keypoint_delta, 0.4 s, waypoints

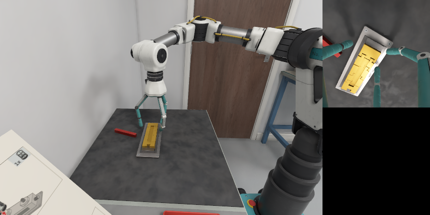R -25 380 575, 0 100 0, 100 0 -7, 76, tips 0 -67 199, 26 18 198, -28 19 199. Base. Camera 408, -1 46 89, 100 2 0

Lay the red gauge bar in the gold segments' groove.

R500500500510499499488500502t500513501i501498502m501498501 B500500500
